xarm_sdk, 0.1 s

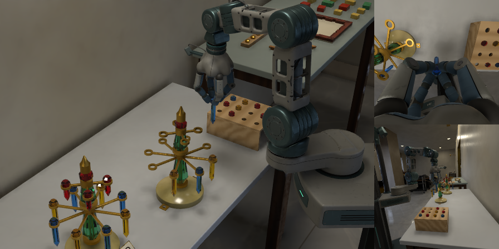R 405 -217 261, 0 -1 -100, -98 -20 0, 17, tips 0 -18 157, 18 0 157, 0 19 157, -19 0 157. Base. Camera 561 1346 1142, -4 -85 -53, -100 4 2
arm.set_servo_cartesian([404.7, -216.7, 261.2, 179.8, -0.8, -78.7])
arm.set_gripper_position(92)
arm.move_thumb(0.0, -17.6, 157.1)
arm.move_index(17.7, 0.0, 157.5)
arm.move_middle(0.0, 18.8, 157.3)
arm.move_ring(-19.0, 0.0, 157.1)
base.move(0.0, 0.0, 0.0)

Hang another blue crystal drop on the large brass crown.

arm.set_servo_cartesian([417.1, -167.5, 258.0, 180.0, -0.4, -78.3])
arm.set_gripper_position(13)
arm.move_thumb(0.0, -11.8, 154.4)
arm.move_index(8.4, 0.0, 153.3)
arm.move_middle(0.0, 9.6, 153.1)
arm.move_ring(-10.8, 0.0, 153.4)
